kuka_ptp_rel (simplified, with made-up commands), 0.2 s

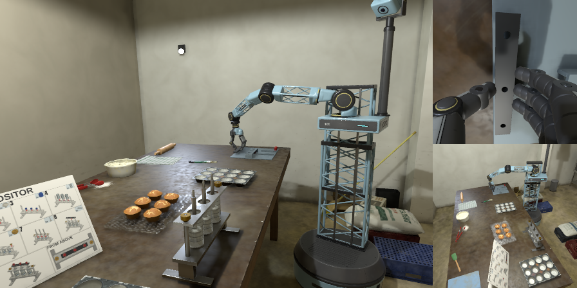R joints 74 80 -44 53 46 67 141, 25 -852 44, -3 12 -99, -31 94 12, 26, tips 0 -26 175, 30 24 178, 0 24 177, -30 24 178. Torso joints 720. Base. Camera 1978 533 566, -75 -63 -20, -64 77 -3

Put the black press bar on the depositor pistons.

PTP_REL {A1 0.04, A2 -0.06, A3 0.00, A4 0.00, A5 -0.03, A6 0.03, A7 -0.03}
GRIP(11.4)
